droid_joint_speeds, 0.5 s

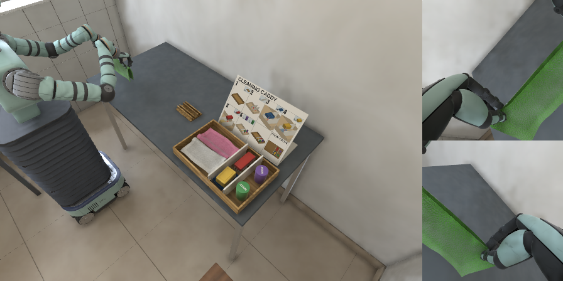R joints 57 24 -40 94 61 -112 90, 560 -61 974, 0 0 -100, 100 -1 0, 3, tips 12 30 104, 14 46 104, 5 46 105. L joints 50 26 -30 98 60 -113 81, 561 114 974, 0 0 -100, -100 1 0, 2, tips 13 -27 105, 18 -42 105, 2 -42 105. Torso joints 288. Base. Camera 16 -1331 1858, 44 44 -78, 71 -71 0

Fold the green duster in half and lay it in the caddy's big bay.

[0.09, 0.04, 0.01, -0.08, 0.07, 0.04, -0.05, 1.00, 0.000, 0.000, 0.000, 0.000, 0.000, 0.000, 0.000, 0.000, 0.000, 0.12, -0.04, 0.02, -0.12, 0.03, -0.02, -0.02, 1.00, 0.000, 0.000, 0.000, 0.000, 0.000, 0.000, 0.000, 0.000, 0.000, 0.000, 0.000, 0.000, 0.000]
